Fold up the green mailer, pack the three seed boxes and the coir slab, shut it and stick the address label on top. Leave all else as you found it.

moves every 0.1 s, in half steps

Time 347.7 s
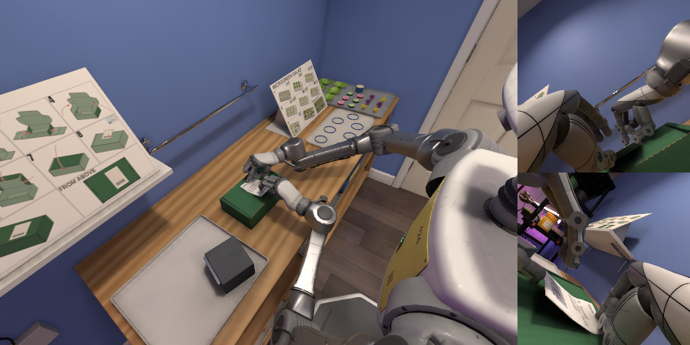C543 R479669419438574475431433473000t523548587i519552634m507547580r489543572e610636433 L499661399434553553543585469020t516468634i524432635m506431635r489431631e513676285

L525498479e508506491
Ri501494498 L527498475e512508489
Ri501493497 L525500479e513508490
Ri501493498 L514500488e506502494
hold
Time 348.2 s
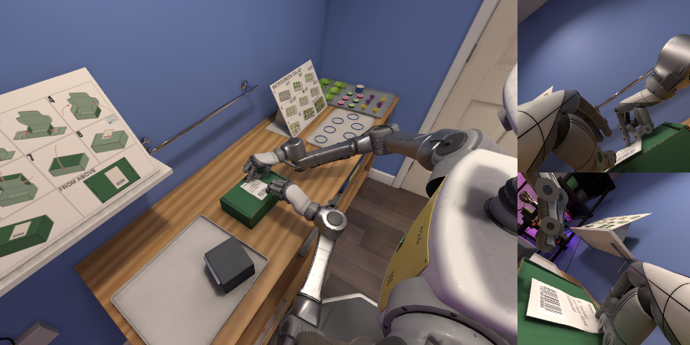C543 R479669419438574475431433473000t523548587i518553635m507547580r489543572e610636433 L505661395433553553543585469020t516468634i524432635m506431635r489431631e515677282

Ri501492497
Ri501491497
hold
L499498498
R499500498 L492482482
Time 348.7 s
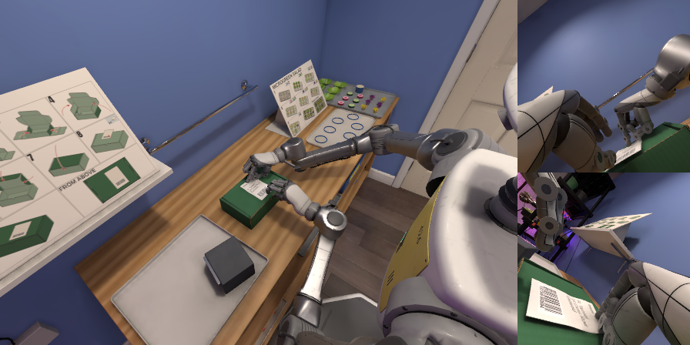C543 R479669419438574475431433473000t523548587i519552634m507547580r489543572e610636433 L505661395433553553543585469020t516468634i524432635m506431635r489431631e515677282

R501484497 L480458461
R508480493 L471450450
R517486486i501494498 L468458452
R523496480i499503501 L467466454e471498470
R523500480i499505502 L467468454e470498471
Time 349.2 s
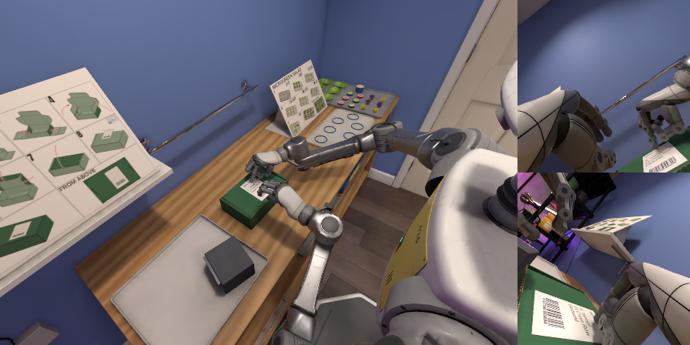C543 R482666416438574475431433473000t522547587i519547633m507547580r489543572e614634434 L497650383434553553543585469020t516468634i524432635m506431635r489431631e510678274

R514510485i499504502 L457464444e465496460
R507524492i500503501 L443458429e459494445
R500510496 L455466441e467494454
R501486497i500499500 L479484471
R514482488
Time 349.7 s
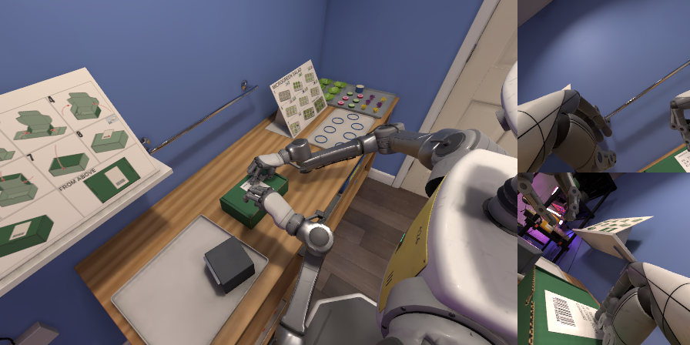C543 R484667415438574475431433473000t523548587i519551634m507547580r489543572e615635433 L488643371434553553543585469020t516468634i524432635m506431635r489431631e502677264

R532488475i499500500
R531506473i500501500
R514522485
R501512495
R499486498i500499500
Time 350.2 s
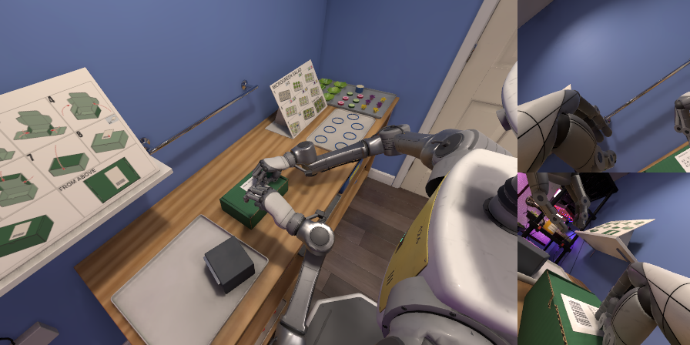C543 R488668411438574475431433473000t523548587i519552634m507547580r489543572e620636432 L488643372433553553543585469020t516468634i524432635m506431635r489431631e503677264

R512480489i500500501
R529486474
R531506473
R516524484
R501512495
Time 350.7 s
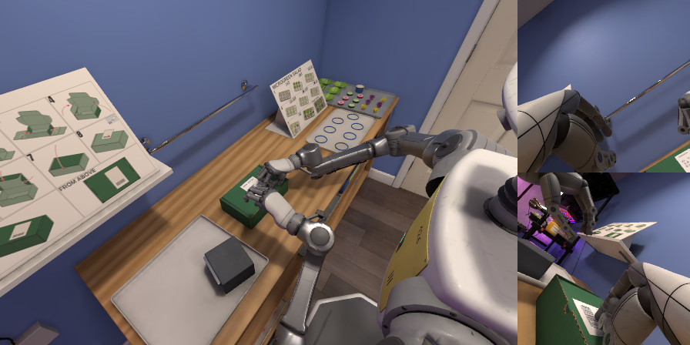C543 R493669407438574476431433473000t523548587i519551634m507547580r489543572e625637431 L488643372433553553543585469020t516468634i524432635m506431635r489431631e503677264

R499486498
R512480489
R529486474
R529506474
R514522485
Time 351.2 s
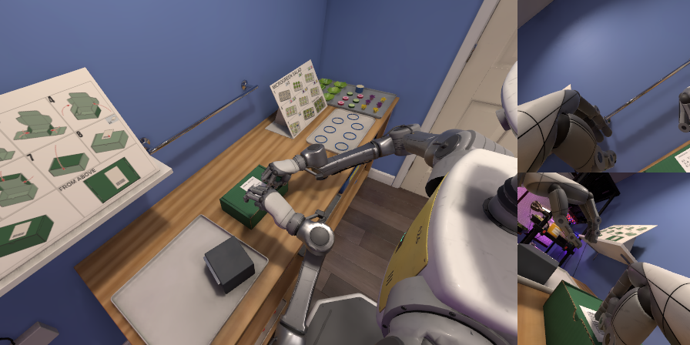C543 R497668404438574475431433473000t523548587i519551634m507547580r489543572e629636431 L488643372433553553543585469020t516468634i524432635m506431635r489431631e503677264

R501512495
R499486498
R499478498
R501484497
hold
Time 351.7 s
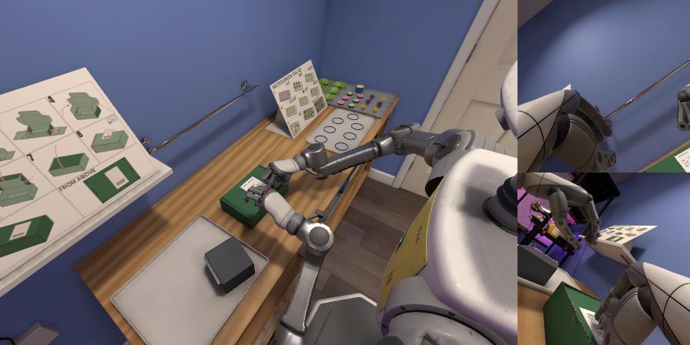C543 R497666404438574475431433473000t523548587i519551634m507547580r489543572e629635431 L488643372433553553543585469020t516468634i524432635m506431635r489431631e503677264

hold
R491468505
R488440516
R514438536500502500500
R545454555500504500500
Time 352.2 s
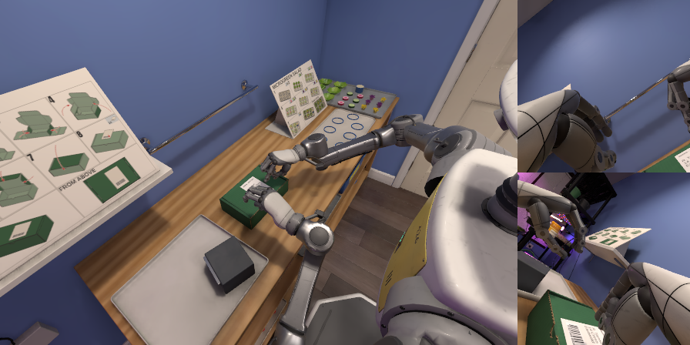C543 R498657409438575476430433473000t523548587i519551634m507547580r489543572e630628435 L488644372434553553543585469020t516468634i524432635m506431635r489431631e503677264

R563462565500506500500
R566464566500506500500
R563466565500504500500
R561466566500504500500
R561466566500504500500e551466489
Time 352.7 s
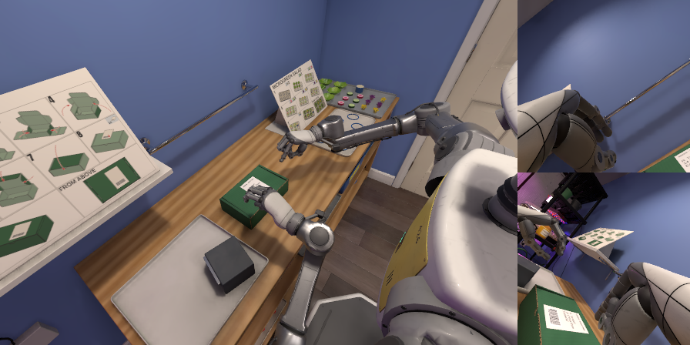C543 R515647427437575479429433476000t523548587i519551634m507547580r489543572e646616434 L488643372433553553543585469020t516468634i524432635m506431635r489431631e503677264

R558468561500504500500
R538480538500504500500
R514492513
hold
hold
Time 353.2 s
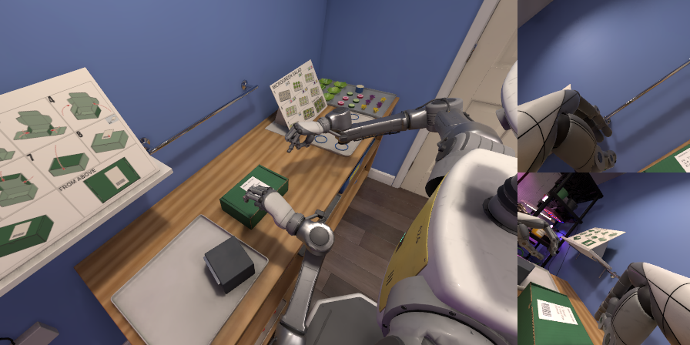C543 R521644434437575480429433478000t523548587i519551634m507547580r489543572e652612433 L488643372433553553543585469020t516468634i524432635m506431635r489431631e503677264

hold
hold
hold
hold
hold
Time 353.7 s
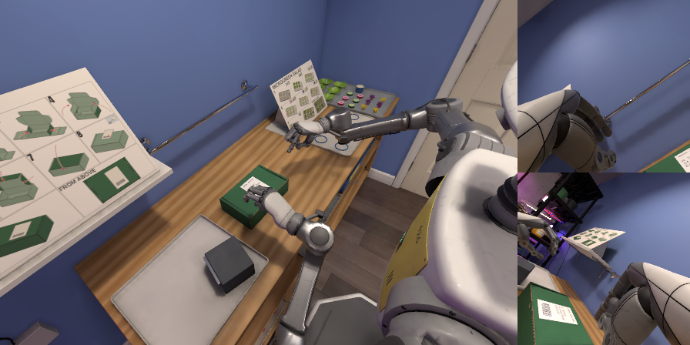C543 R521644434437575480429433478000t523548587i519551634m507547580r489543572e652612433 L488643372433553553543585469020t516468634i524432635m506431635r489431631e503677264

hold
hold
hold
hold
hold
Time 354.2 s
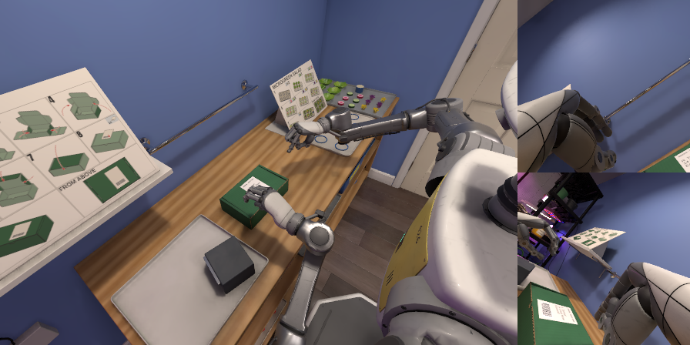C543 R521644434437575480429433478000t523548587i519551634m507547580r489543572e652612433 L488643372433553553543585469020t516468634i524432635m506431635r489431631e503677264

done
